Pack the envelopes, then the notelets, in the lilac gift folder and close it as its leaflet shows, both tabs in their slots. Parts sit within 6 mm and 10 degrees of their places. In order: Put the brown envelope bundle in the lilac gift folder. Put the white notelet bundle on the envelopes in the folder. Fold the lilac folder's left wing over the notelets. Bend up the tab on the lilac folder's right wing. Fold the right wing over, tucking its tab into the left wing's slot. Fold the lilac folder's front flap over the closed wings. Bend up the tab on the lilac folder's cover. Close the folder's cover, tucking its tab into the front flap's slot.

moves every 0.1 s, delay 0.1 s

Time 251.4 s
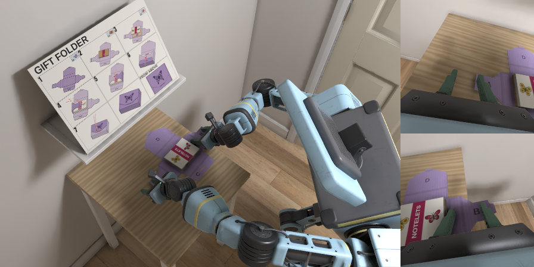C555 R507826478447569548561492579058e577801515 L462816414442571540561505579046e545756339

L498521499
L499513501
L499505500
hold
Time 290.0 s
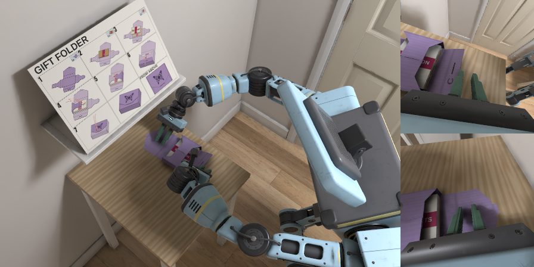C555 R468826468451569446420489559020e569785517 L516817434545570555581495441019e547778349

L473492512504499514500
L471498510505499518500
L472501509505499518500
L477505506506498518500
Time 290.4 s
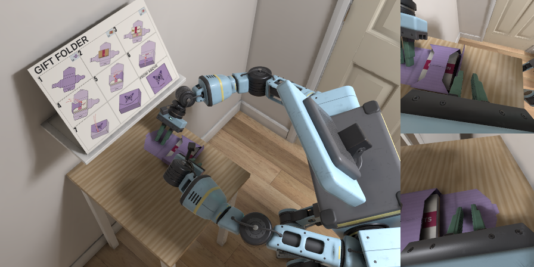C555 R468826469451569446420489559020e569785517 L506813439530574560580515442020e548773355

L482508504506498518500
L485510500505498517500
L488511499505497517500e497510470
L490510498506497517500e498510468
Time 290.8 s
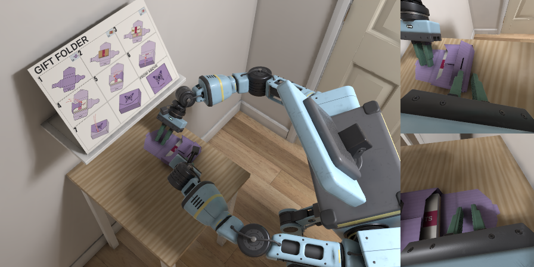C555 R468826469451569446420489559020e569785517 L499816440509573568574541446020e547776348

L492509497506497516500e499509471
L495508497505497516500
R499508501 L497508498505497514500
R493494506502500499500 L498511499503498508500
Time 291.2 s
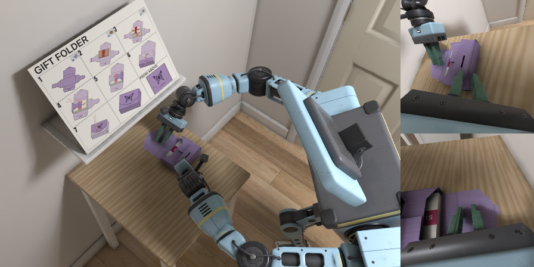C555 R468826469451569446420489559020e569785517 L497818440489565575562564455020e546780335

R484481513503499500500 L499514498500499502500
R471479520503499503500 L500513498
R464490526502500503500
R465503525502501503500
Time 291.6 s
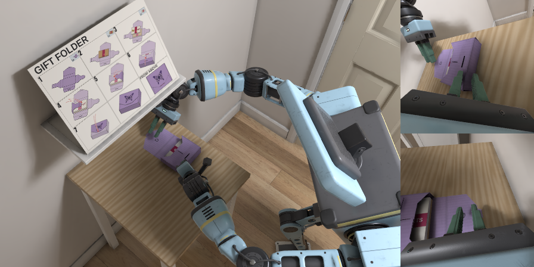C555 R459820476451570448419486557020e565783513 L497820440485561578559569458022e546782332

R472512520
R480516515502500502500
R489516507
R496512502
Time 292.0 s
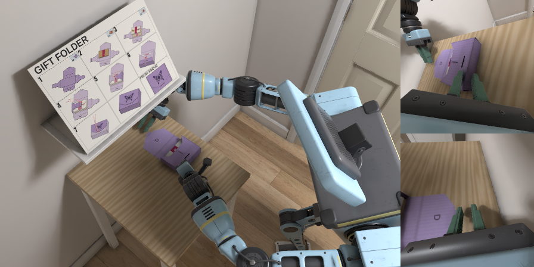C555 R449825484449570450420483557020e554781500 L497820440485561578559569458021e546783332

R499507501
hold
hold
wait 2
R503502500500503500500
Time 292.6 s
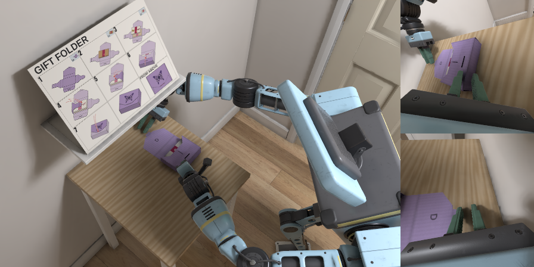C555 R449826484449569450420482557020e553782498 L497820440484561578559569458022e546783332

R507501499500505499500
R507499499
R503496499
R501495498
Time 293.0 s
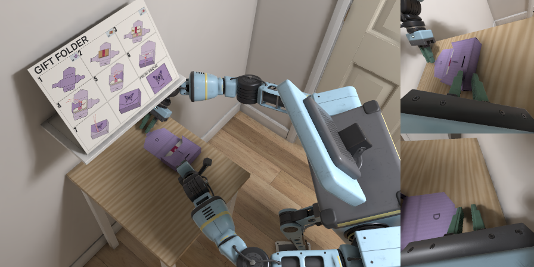C555 R451826484446570452423482561019e557783504 L497820440484561578559569458021e546783332

R501494497
R503497496
R505500494
R506503493
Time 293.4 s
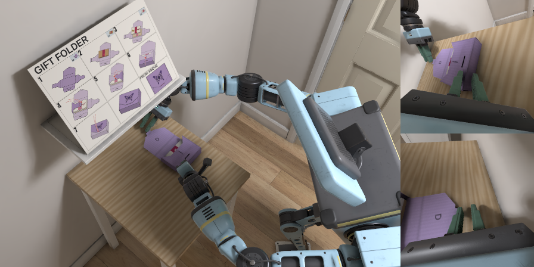C555 R452824483446570453423482561019e558783505 L497820440485561578559569458021e546783332

R505503494
R505505495
R504505497500500500500
R502505498
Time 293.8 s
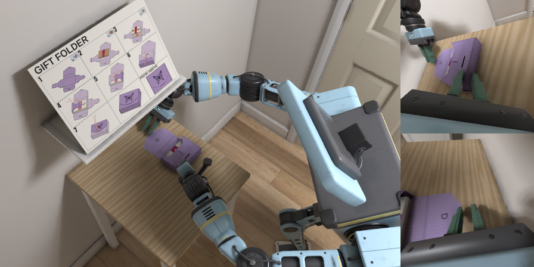C555 R454825481447570452423482561020e560784508 L497820440485561578559569458021e546783332

R500505499
hold
R499502500
R496497503498500497500
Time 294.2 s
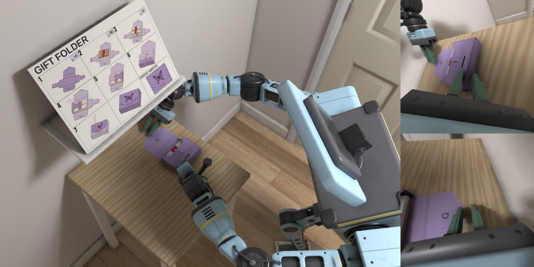C555 R455826481446570452423482561020e561784509 L497820440484561578559569458021e546783332

R492493505497500495500
R489494507496500495500
R489499507496500494500
R493506505497500495500
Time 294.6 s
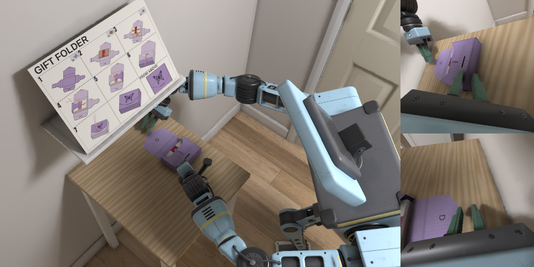C555 R452824483451570448422491562020e556782503 L497820440484561578559569458021e546783332

R497512501
R499511501
R499506500
R499502500500500500500
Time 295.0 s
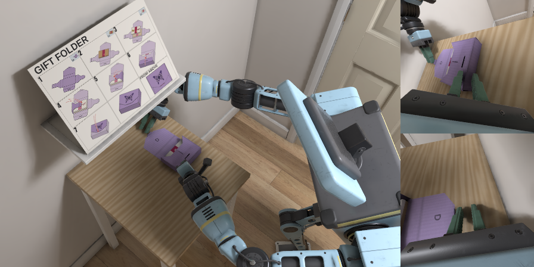C555 R451827484453571447421494562020e551780495 L497820440484561578559569458021e546783332

hold
hold
R505502497500501500500
R509502495
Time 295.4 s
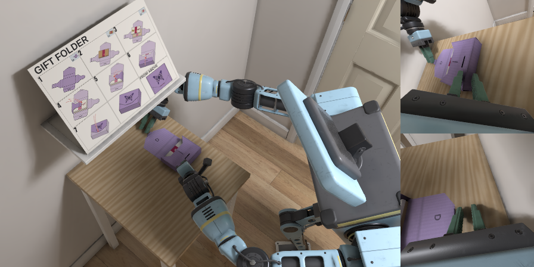C555 R451827483453571447421494562020e551780495 L497820440484561578559569458021e546783332

R508500497
R504499498
R501498498
hold
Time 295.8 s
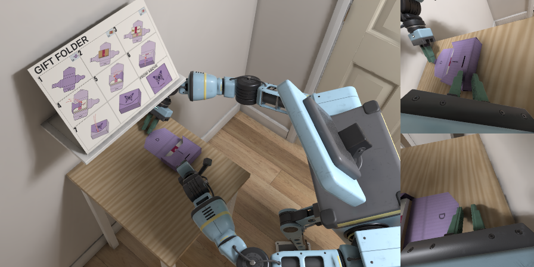C555 R454826483452571448422494563019e556783503 L497820440485561578559569458021e546783332

hold
hold
hold
R500497498
R500493498
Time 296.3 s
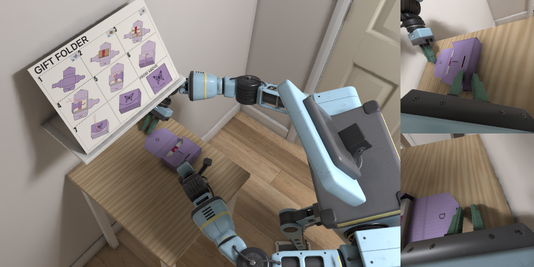C555 R454826483452571448422494563019e556783503 L497820440485561578559569458021e546783332

R501488498
R502485497
R504484495
R505484494
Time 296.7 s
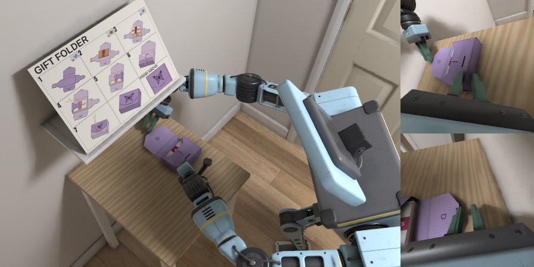C555 R454821482452571448422494562019e557781504 L497820440485561578559569458021e546783332

R507484493
R507486493
R502492497
R494499502
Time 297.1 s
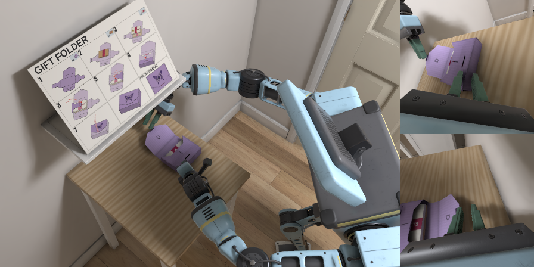C555 R456814480452571448422494563019e560779509 L497820440485561578559569458021e546783332

R488513508
R485525510
R490530507
R496527502
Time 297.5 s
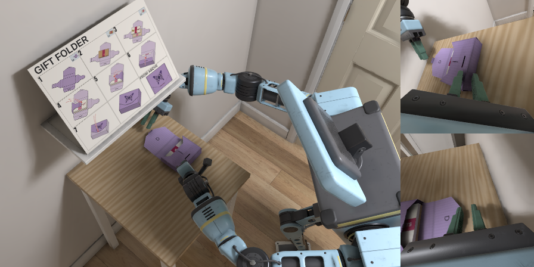C555 R453819483453571447422494562020e555779502 L497820440484561578559569458021e546783332

R499516501
R499506500
hold
hold
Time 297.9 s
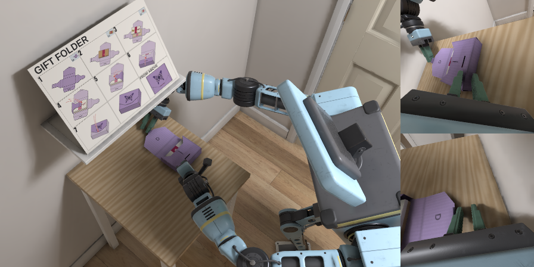C555 R452826483453571447422494562020e554782499 L497820440484561578559569458021e546783332

hold
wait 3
R498501501
hold
hold
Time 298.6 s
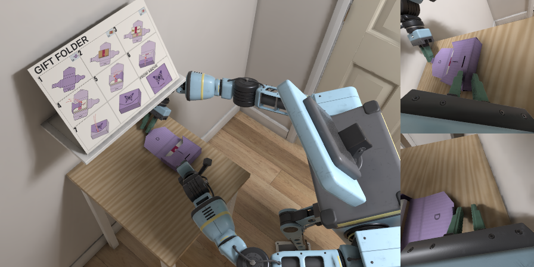C555 R452826484453571447422494562020e553782499 L497820440484561578559569458021e546783332

hold
R503500498500501500500
R507498497500502499500
R507496498
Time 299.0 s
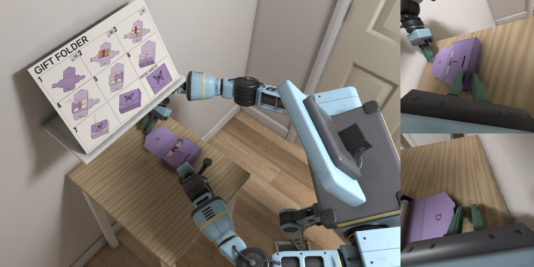C555 R453826483452571448423494563020e554782500 L497820440485561578559569458021e546783332

R504492498
R506484495
R510476492
R514475488
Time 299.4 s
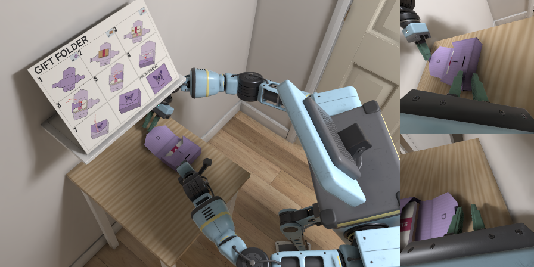C555 R455820482452571448423494564019e558782506 L497820440485561578559569458021e546782332

R518478485
R523482481
R527487478e518493521
R529494476
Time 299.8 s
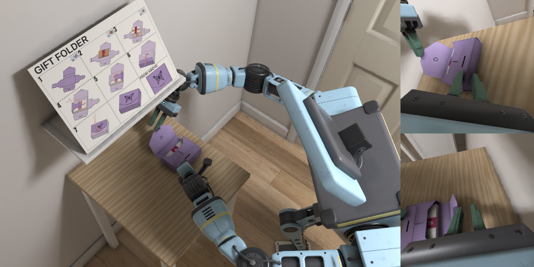C555 R464810475452571449423494564020e565779514 L497820440484561578559569458021e546783332

R529500477
R527509479
R522515484499499500519
R507517503
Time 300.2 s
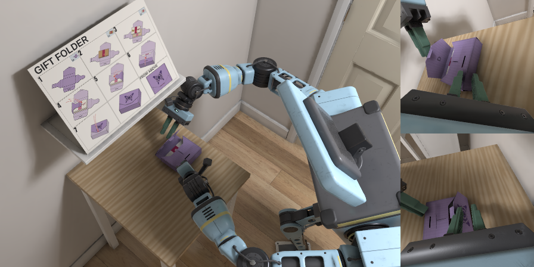C555 R476811465452571448423494564021e573778522 L497820440484561578559569458021e546783332

R491517524500500500530
R481519528
R478523521
R481524514
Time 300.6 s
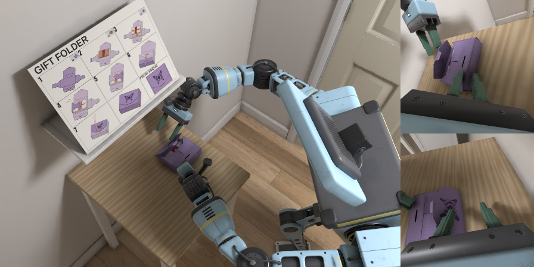C555 R472819473452571448423495564058e574780522 L497820440484561578559569458021e546782332

R487523509
R493514505
hold
R499501500
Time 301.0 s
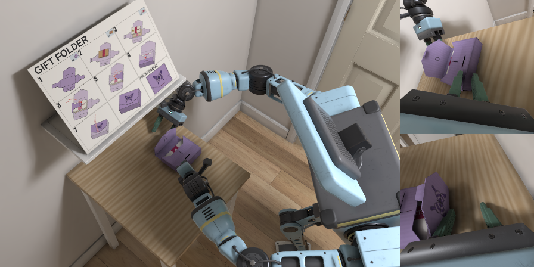C555 R468826477452571448423495563058e570784518 L497820440484561578559569458021e546782332

hold
hold
hold
R503501497
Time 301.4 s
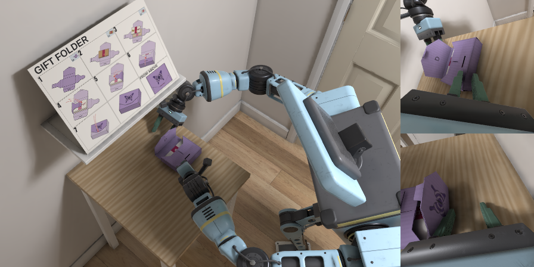C555 R468826476452571448423495564058e570784518 L497820440484561578559569458021e546782332

R506502494
R505501495500501499500
R502499497
R501497497
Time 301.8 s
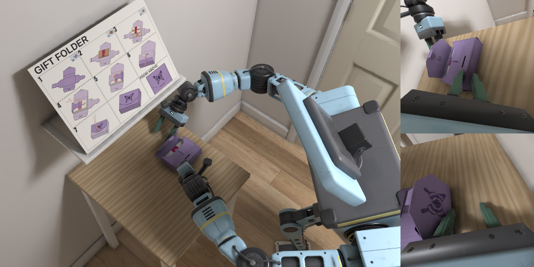C555 R469826476451571449424494565057e572784519 L497820440484561578559569458021e546782331

R502495496
R503493495
R504491494
R506491492
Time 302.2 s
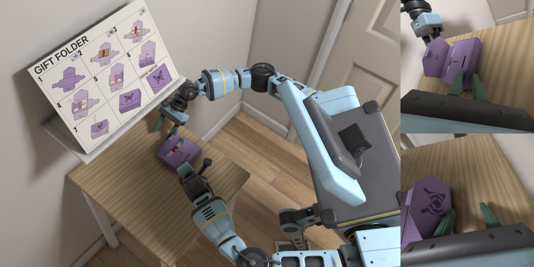C555 R470823475451571449424494565057e572783520 L497820440484561578559569458021e546782331

R508491491
R510493490
R510497490499499499500
R507500492496499494500
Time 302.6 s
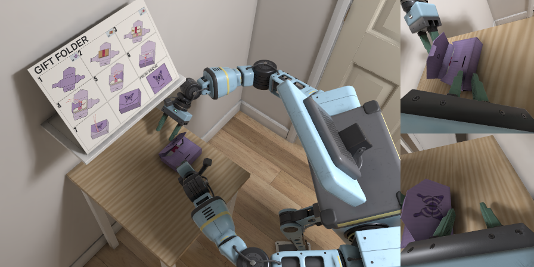C555 R473818472452571449424495564058e574781522 L497820440484561578559569458021e546782331

R504502494493500489500
R503499488492500487500
R503496481491499486500
R503496479491499486500
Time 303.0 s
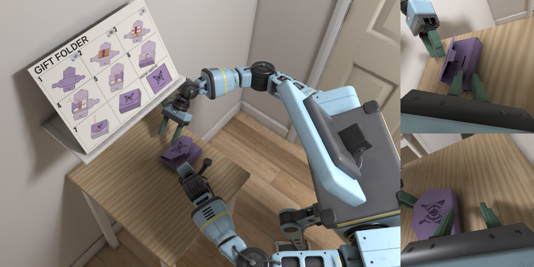C555 R476818467463572441424513564058e571781520 L497820440484561578559569458021e546782331

R504498480492500487500
R506502484492500487500
R508507489492499488490e494502493
R508507493495499492500
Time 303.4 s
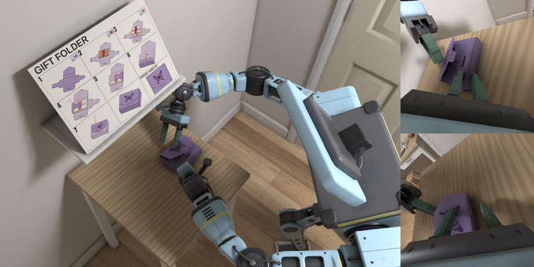C555 R478818459477569431428536560056e566782515 L497820440484561578559569458021e546782332

R507503495499500497491
R505500496
R503500497500500500500
hold
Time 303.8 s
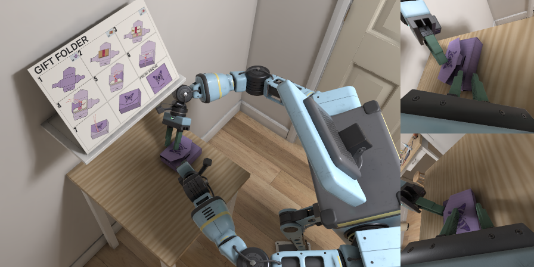C555 R481818457480568430430541559040e566782515 L497820440484561578559569458021e546782332

R500501500
R500501500
hold
hold
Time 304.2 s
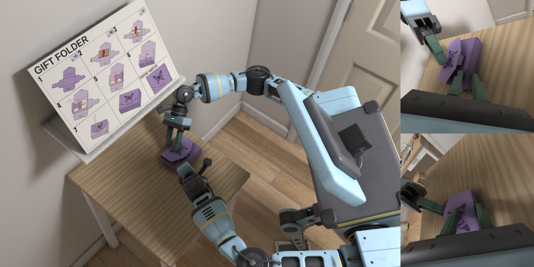C555 R481818457480568429430541559040e567782515 L497820440484561578559569458021e546782332

hold
R499502500
R499503500500501500500
hold
hold
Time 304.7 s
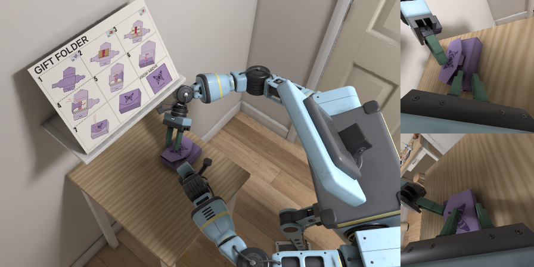C555 R481819457480568429430541559040e567782515 L497820440484561578559569458021e546782332

hold
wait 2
R499502500
hold
R499503500
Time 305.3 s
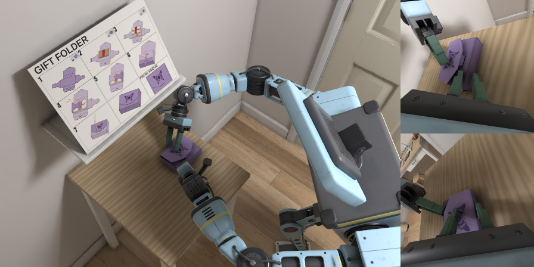C555 R481819457480568429430541559040e567783515 L497820440484561578559569458021e546782332

hold
hold
hold
hold
hold
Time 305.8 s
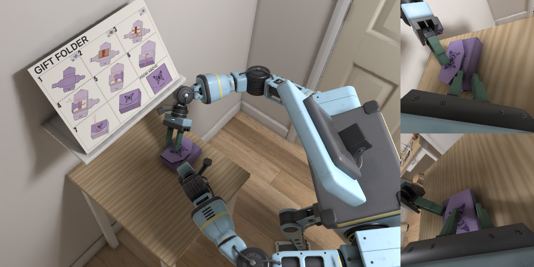C555 R481820457480568429430541559040e567783515 L497820440484561578559569458021e546782332

hold
R500502500
hold
R500502500
R500503500
hold
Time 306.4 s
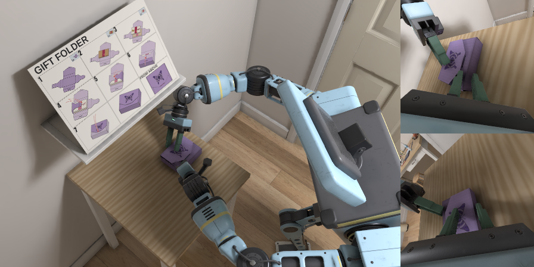C555 R481820457480568429430541559040e567783515 L497820440484561578559569458021e546782332

R499503500
hold
hold
hold
R499499501500501500506 L499506500498500498503
